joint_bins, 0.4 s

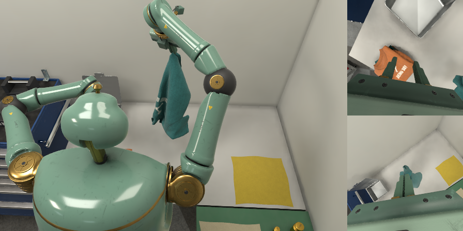R joints 147 19 -106 70 -115 122 -155, 542 -157 557, 43 -17 -89, -37 -93 0, 2. L joints 100 41 -89 111 -124 112 -118, 449 167 219, 0 0 -100, 49 -87 0, 43. Torso joints 326. Base. Camera -321 -246 1131, 67 7 -74, 10 -100 -1

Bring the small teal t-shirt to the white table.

107 140 129 134 114 88 135 0 128 128 128 128 128 128 128 100 128 128 128 128
